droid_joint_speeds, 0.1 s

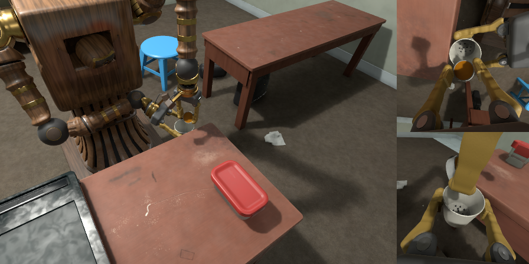R joints 32 -1 91 97 -31 64 71, 358 207 -20, 77 53 -35, 56 -83 -1, 73. L joints 138 2 6 124 -28 -15 150, 365 223 40, -1 3 -100, -87 -50 0, 42. Torso joints 18. Camera 930 -143 660, -56 41 -72, 56 83 5

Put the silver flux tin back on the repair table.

[0.00, 0.00, 0.00, -0.01, 0.00, 0.00, 0.00, 0.37, 0.04, 0.38, -0.02, -0.04, 0.14, 0.31, 0.00, 0.64, 0.000]
